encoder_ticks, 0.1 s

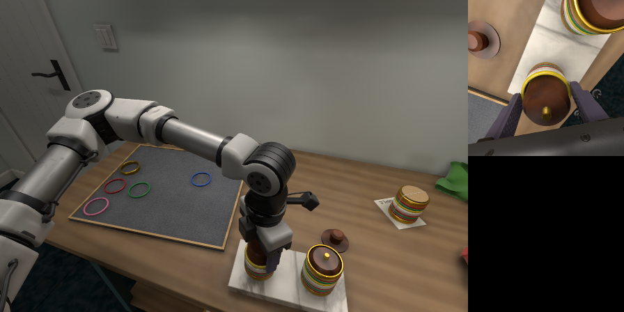R joints -17 103 87 118 78 87 -56, 552 -288 89, 0 0 -100, -71 -71 -1, 68. Torso joints 583. Base. Camera 285 -335 538, 75 29 -60, 34 -94 -2
1850,3215,3034,3394,2930,3040,1413,68,583,0,0,2048

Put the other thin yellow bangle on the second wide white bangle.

1848,3212,3038,3399,2939,3034,1413,79,583,0,0,2048
